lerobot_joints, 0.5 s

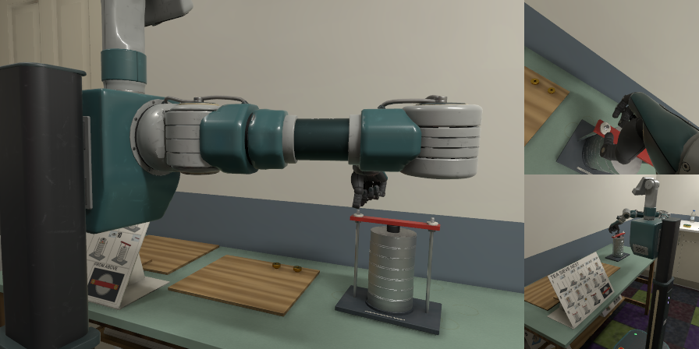R joints 92 76 -87 114 72 -62 39, 529 -283 247, 0 5 -100, 100 7 0, 18, tips 17 24 106, 17 70 108, 6 44 74, -10 40 66, -22 39 59. Torso joints 715. Base. Camera -368 -553 416, 84 53 -10, 53 -85 2
{"j1.pos": 91.7, "j2.pos": 76.2, "j3.pos": -87.5, "j4.pos": 113.7, "j5.pos": 72.1, "j6.pos": -61.9, "j7.pos": 38.6, "grip.pos": 18, "thumb_x.pos": 16.9, "thumb_y.pos": 24.1, "thumb_z.pos": 106.5, "index_x.pos": 16.8, "index_y.pos": 69.9, "index_z.pos": 108.1, "middle_x.pos": 6.4, "middle_y.pos": 43.8, "middle_z.pos": 74.3, "ring_x.pos": -9.9, "ring_y.pos": 40.2, "ring_z.pos": 65.7, "little_x.pos": -21.6, "little_y.pos": 39.4, "little_z.pos": 59.2, "t1.pos": 715.3, "forward.pos": 0.0, "left.pos": 0.0, "turn_left.pos": 0.0}

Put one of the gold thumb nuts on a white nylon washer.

{"j1.pos": 91.6, "j2.pos": 76.2, "j3.pos": -87.5, "j4.pos": 113.6, "j5.pos": 72.1, "j6.pos": -61.9, "j7.pos": 38.6, "grip.pos": 88, "thumb_x.pos": 17.1, "thumb_y.pos": -8.9, "thumb_z.pos": 123.7, "index_x.pos": 22.0, "index_y.pos": 102.0, "index_z.pos": 124.9, "middle_x.pos": 5.8, "middle_y.pos": 92.1, "middle_z.pos": 124.8, "ring_x.pos": -9.9, "ring_y.pos": 40.1, "ring_z.pos": 66.3, "little_x.pos": -21.4, "little_y.pos": 39.4, "little_z.pos": 58.7, "t1.pos": 715.3, "forward.pos": 0.0, "left.pos": 0.2, "turn_left.pos": 0.0}
